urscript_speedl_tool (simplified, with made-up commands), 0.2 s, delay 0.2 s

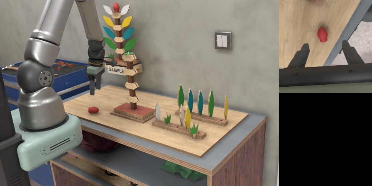R -244 455 1380, -16 99 4, -24 0 -97, 69. Base. Camera 593, -3 33 94, 100 8 0

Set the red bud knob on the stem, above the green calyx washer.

speedl(in_tool([-0.010, -0.017, 0.068, 0.00, -0.05, -0.08]), a=5)
rq_move(95)
set_base([0.000, 0.000, 0.00])
